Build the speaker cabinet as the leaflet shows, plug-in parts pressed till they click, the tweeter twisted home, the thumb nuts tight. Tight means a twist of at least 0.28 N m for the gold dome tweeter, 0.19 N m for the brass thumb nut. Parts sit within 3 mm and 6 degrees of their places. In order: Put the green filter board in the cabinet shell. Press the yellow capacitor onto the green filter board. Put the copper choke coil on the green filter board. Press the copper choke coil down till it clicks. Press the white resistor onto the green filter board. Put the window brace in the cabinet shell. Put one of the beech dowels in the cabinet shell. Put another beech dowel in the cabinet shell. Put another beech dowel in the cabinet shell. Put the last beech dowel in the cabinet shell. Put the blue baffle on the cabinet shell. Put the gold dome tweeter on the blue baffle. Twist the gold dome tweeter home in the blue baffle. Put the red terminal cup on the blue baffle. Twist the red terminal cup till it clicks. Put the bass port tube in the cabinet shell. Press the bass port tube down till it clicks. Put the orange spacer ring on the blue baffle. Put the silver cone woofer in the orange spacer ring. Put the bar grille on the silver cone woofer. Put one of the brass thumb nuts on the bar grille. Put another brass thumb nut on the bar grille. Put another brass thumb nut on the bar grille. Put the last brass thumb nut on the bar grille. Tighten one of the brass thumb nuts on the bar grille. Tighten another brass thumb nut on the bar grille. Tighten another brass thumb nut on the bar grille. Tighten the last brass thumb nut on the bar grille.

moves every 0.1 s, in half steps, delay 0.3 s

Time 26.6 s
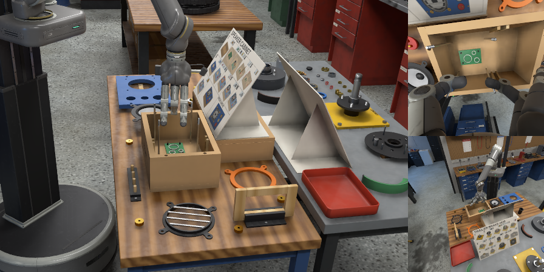C528 R485676626499600498504498400036t500469658i530625657m500529660r470625657e433545684

Rt500465520m500538519
Rt500446516m500547516
Rt500452507m500541506
Rm500528499
Rt500486497
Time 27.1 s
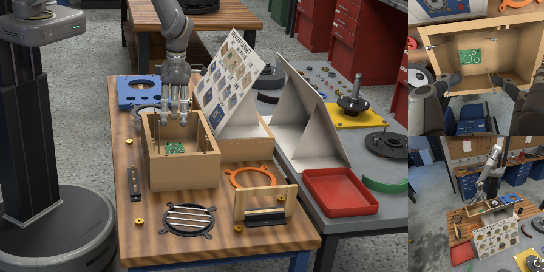C528 R485676626499600498504498400081t500449674i530625657m500554677r470625657e433545684

Rt500495498
hold
R498500509t500507499m500491500
R497500524500502500500t500511499m500488500
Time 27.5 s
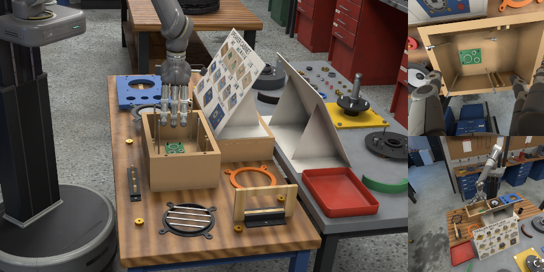C528 R485676626499600498504498400152t500409677i530625657m500589678r470625657e433545684

R495498552500506500500t500511500m500489500
R493498586500512500500t500510499m500489499
R492498611498514501500t500508500m500489500
R493500621498514501500t500507500m500489500
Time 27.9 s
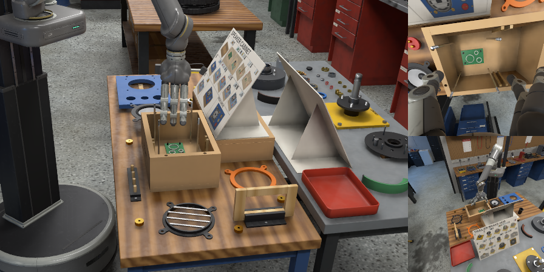C528 R485676630499600498502498400140t500417676i530625657m500580678r470625657e433544685

R494500625500516500500t500506500m500488500e489482587
R496502625500516500500t500506500m500488500
R500504625498514501500t500507500m500488500
R503508627501514502500t500508499m500488500
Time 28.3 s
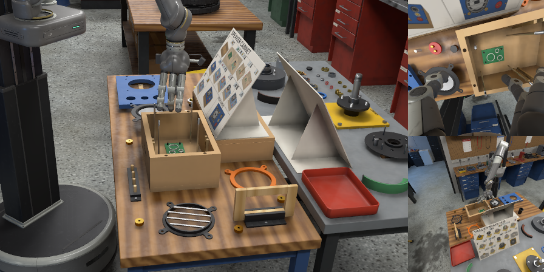C528 R483675655499600498492497400119t500426676i530625657m500568678r470625657e430538700

R507512625501516502500t500509499m500488500
R508518623500516500500t500509500m500488500
R511520624500514500500t500509500m500488500
R514520623500514500500t500509500m500488500
